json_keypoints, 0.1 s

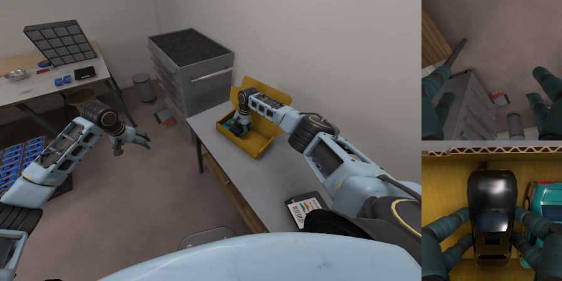R 597 -281 28, -1 0 -100, 85 53 0, 44, tips 19 -30 130, 19 31 131, -19 31 131, -19 -30 130. L 536 232 121, 19 -1 -98, 5 100 0, 95, tips 18 56 131, 19 -56 131, -19 -56 131, -19 56 131. Base. Head -12 53. Camera 128 -15 621, 58 -13 -80, -21 -98 0
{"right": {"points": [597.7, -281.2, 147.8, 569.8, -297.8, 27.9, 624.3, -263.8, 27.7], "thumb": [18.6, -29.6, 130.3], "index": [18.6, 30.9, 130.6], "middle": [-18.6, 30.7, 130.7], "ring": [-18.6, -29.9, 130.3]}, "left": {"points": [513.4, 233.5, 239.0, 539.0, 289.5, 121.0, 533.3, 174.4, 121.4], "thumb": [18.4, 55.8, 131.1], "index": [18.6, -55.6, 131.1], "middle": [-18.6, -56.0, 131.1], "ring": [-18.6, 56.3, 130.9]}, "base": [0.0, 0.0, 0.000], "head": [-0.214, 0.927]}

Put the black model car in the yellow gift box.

{"right": {"points": [571.3, -298.7, 148.0, 550.0, -311.5, 28.0, 592.1, -285.2, 28.0], "thumb": [18.6, -12.4, 126.2], "index": [18.6, 1.1, 120.0], "middle": [-18.6, -0.2, 120.1], "ring": [-18.6, -0.3, 120.2]}, "left": {"points": [512.8, 232.8, 239.4, 538.5, 289.1, 121.5, 532.7, 173.8, 121.8], "thumb": [18.9, 55.5, 131.6], "index": [18.6, -55.5, 131.1]}}
